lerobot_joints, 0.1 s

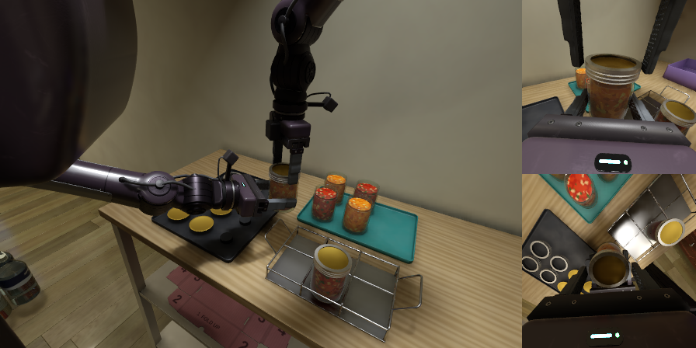R joints -14 119 -21 134 -45 -2 -144, 285 -372 216, 0 0 -100, -100 -9 0, 81. L joints 32 -8 -100 63 10 6 37, 285 -375 148, 12 -98 -18, -99 -12 0, 69. Torso joints 933. Base. Camera -192 -202 476, 85 -21 -48, -22 -98 3
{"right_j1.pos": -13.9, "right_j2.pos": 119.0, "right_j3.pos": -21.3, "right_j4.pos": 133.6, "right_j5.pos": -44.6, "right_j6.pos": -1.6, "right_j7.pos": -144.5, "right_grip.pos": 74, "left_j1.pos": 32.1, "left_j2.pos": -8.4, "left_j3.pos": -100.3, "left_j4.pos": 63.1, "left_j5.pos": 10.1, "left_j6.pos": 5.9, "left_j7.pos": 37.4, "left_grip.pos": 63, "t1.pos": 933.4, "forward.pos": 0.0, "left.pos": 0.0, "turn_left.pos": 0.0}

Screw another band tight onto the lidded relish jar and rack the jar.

{"right_j1.pos": -7.9, "right_j2.pos": 112.3, "right_j3.pos": -23.0, "right_j4.pos": 133.2, "right_j5.pos": -52.4, "right_j6.pos": -3.6, "right_j7.pos": -146.4, "right_grip.pos": 74, "left_j1.pos": 32.2, "left_j2.pos": -8.2, "left_j3.pos": -100.3, "left_j4.pos": 63.4, "left_j5.pos": 10.2, "left_j6.pos": 5.9, "left_j7.pos": 37.4, "left_grip.pos": 52, "t1.pos": 933.0, "forward.pos": 0.1, "left.pos": -0.1, "turn_left.pos": 0.0}
